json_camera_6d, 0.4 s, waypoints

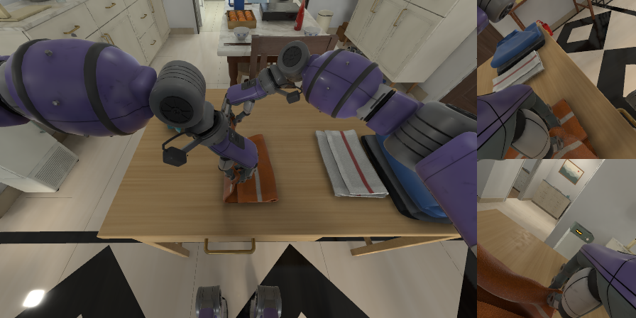R -15 -116 511, -24 56 79, -97 -13 -19, 0, tips 18 46 121, 22 60 127, 3 53 125, -13 50 122. L -12 43 395, -18 57 80, -98 -8 -16, 0, tips 13 -44 122, 21 -58 125, 4 -57 124, -12 -53 122. Base. Head 0 54. Camera 1214, 0 -58 -81
{"right": {"position": [-0.015, -0.116, 0.511], "rotation": [0.001, 0.818, -0.575, -0.972, -0.134, -0.193], "gripper": 0.000, "thumb": [0.018, 0.046, 0.121], "index": [0.022, 0.060, 0.127], "middle": [0.003, 0.053, 0.125], "ring": [-0.013, 0.050, 0.122]}, "left": {"position": [-0.012, 0.043, 0.395], "rotation": [0.029, 0.815, -0.579, -0.984, -0.078, -0.160], "gripper": 0.000, "thumb": [0.013, -0.044, 0.122], "index": [0.021, -0.058, 0.125], "middle": [0.004, -0.057, 0.124], "ring": [-0.012, -0.053, 0.122]}, "base": [0.000, 0.000, 0.000], "head": [0.000, 0.951]}

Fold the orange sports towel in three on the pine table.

{"right": {"position": [0.024, -0.098, 0.536], "rotation": [0.003, 0.816, -0.578, -0.942, -0.191, -0.275], "gripper": 0.000, "thumb": [0.021, 0.078, 0.101], "index": [0.019, 0.030, 0.112], "middle": [0.005, 0.042, 0.118], "ring": [-0.013, 0.049, 0.122]}, "left": {"position": [0.032, 0.061, 0.420], "rotation": [0.030, 0.815, -0.579, -0.956, -0.145, -0.253], "gripper": 0.000, "thumb": [0.020, -0.077, 0.101], "index": [0.020, -0.034, 0.113], "middle": [0.005, -0.045, 0.119], "ring": [-0.013, -0.053, 0.122]}, "base": [0.000, 0.000, 0.000], "head": [-0.008, 0.951]}
